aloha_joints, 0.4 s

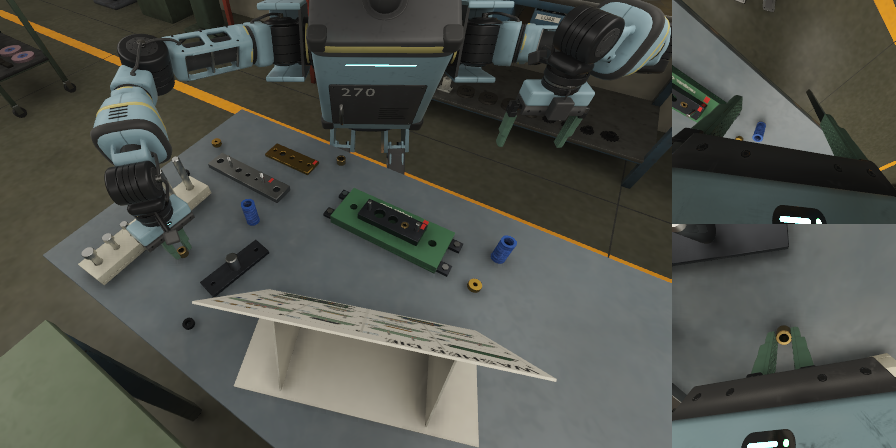R joints 134 56 -117 77 -79 78 -37, 573 -444 23, 0 0 -100, 83 -56 0, 20. L joints 137 67 -81 124 -70 107 -120, 386 308 192, 1 0 -100, 0 100 0, 110. Torso joints 377. Base. Camera 974 -64 650, -61 -4 -79, -5 100 -2
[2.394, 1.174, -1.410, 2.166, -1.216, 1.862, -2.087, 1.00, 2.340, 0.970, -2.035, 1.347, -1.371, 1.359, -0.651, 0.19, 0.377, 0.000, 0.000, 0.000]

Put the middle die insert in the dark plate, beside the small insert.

[2.392, 1.174, -1.412, 2.166, -1.217, 1.861, -2.088, 1.00, 2.405, 0.944, -2.049, 1.474, -1.361, 1.378, -0.499, 0.00, 0.378, 0.000, 0.000, 0.000]
